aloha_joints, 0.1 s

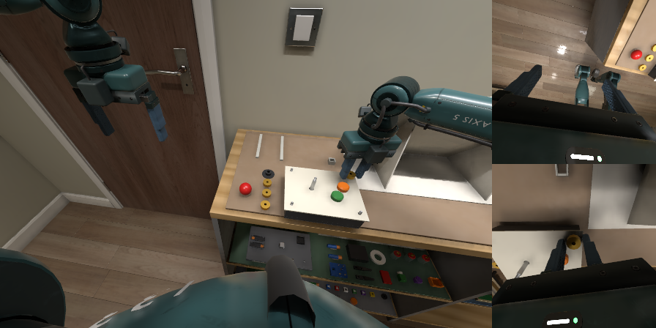R joints 95 43 -97 94 -86 86 -142, 494 -205 72, 0 0 -100, 22 -98 0, 31. L joints -23 131 33 111 126 -80 38, 394 288 217, 0 0 -100, 0 -100 0, 110. Torso joints 305. Base. Camera 110 13 437, 71 12 -69, 16 -99 0
[-0.407, 2.278, 0.571, 1.941, 2.191, -1.394, 0.658, 1.00, 1.658, 0.746, -1.693, 1.640, -1.508, 1.505, -2.474, 0.28, 0.305, 0.000, 0.000, 0.000]

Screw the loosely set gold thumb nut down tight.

[-0.407, 2.278, 0.571, 1.941, 2.191, -1.394, 0.658, 1.00, 1.657, 0.746, -1.691, 1.640, -1.509, 1.506, -2.509, 0.28, 0.305, 0.000, 0.000, 0.000]
